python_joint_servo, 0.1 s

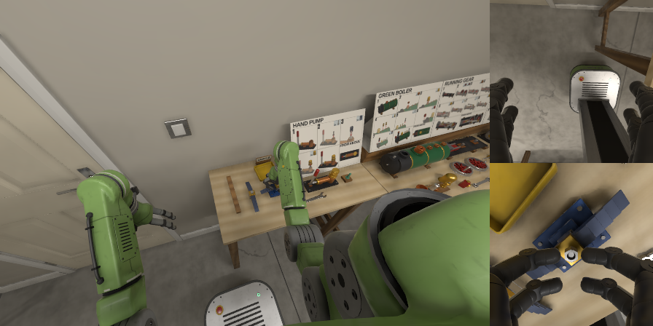R joints 14 -3 40 73 126 140 -118, 487 -302 50, 0 0 -100, -65 -76 0, 20, tips 19 -18 130, 18 18 130, -18 17 130, -18 -18 131. L joints 4 -45 95 67 111 158 -163, 402 221 173, 0 0 -100, 0 -100 0, 126, tips 18 74 147, 18 -74 147, -18 -74 147, -18 74 147. Torso joints 813. Base. Camera 106 -23 775, 61 -19 -77, -30 -95 0
right.servo_j([0.252, -0.061, 0.692, 1.268, 2.208, 2.435, -2.052])
right.gripper.move(0.020)
right.move_thumb(0.019, -0.018, 0.130)
right.move_index(0.018, 0.018, 0.130)
right.move_middle(-0.018, 0.017, 0.130)
right.move_ring(-0.018, -0.018, 0.131)
left.servo_j([0.075, -0.792, 1.665, 1.161, 1.937, 2.763, -2.851])
left.gripper.move(0.126)
left.move_thumb(0.018, 0.074, 0.147)
left.move_index(0.018, -0.074, 0.147)
left.move_middle(-0.018, -0.074, 0.147)
left.move_ring(-0.018, 0.074, 0.147)
torso.move(0.813)
base.move(0.000, 0.000, 0.000)

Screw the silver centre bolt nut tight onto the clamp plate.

right.servo_j([0.252, -0.060, 0.693, 1.266, 2.205, 2.437, -2.055])
right.move_thumb(0.019, -0.019, 0.130)
left.servo_j([0.075, -0.791, 1.664, 1.161, 1.937, 2.763, -2.851])
